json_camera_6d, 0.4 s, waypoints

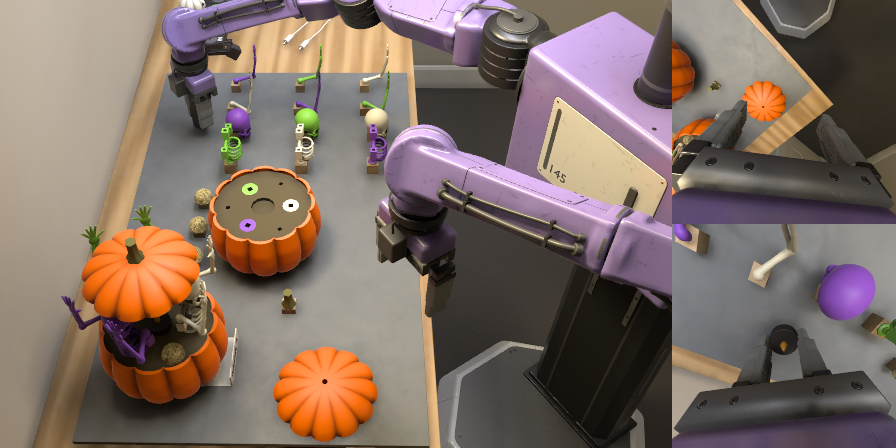R -277 -223 1567, 1 65 76, 59 61 -52, 36. L 98 70 998, 2 65 76, 54 63 -55, 94. Base. Camera 1100, -2 -65 -76
{"right": {"position": [-0.277, -0.223, 1.567], "rotation": [0.806, -0.456, 0.377, 0.592, 0.612, -0.525], "gripper": 0.036}, "left": {"position": [0.098, 0.070, 0.998], "rotation": [0.839, -0.423, 0.341, 0.543, 0.634, -0.551], "gripper": 0.094}, "base": [0.000, 0.000, 0.000]}

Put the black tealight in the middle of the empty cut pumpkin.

{"right": {"position": [-0.246, -0.234, 1.458], "rotation": [0.806, -0.461, 0.371, 0.591, 0.608, -0.529], "gripper": 0.033}, "left": {"position": [0.099, 0.070, 0.998], "rotation": [0.839, -0.423, 0.342, 0.543, 0.634, -0.550], "gripper": 0.094}, "base": [0.000, 0.000, 0.000]}
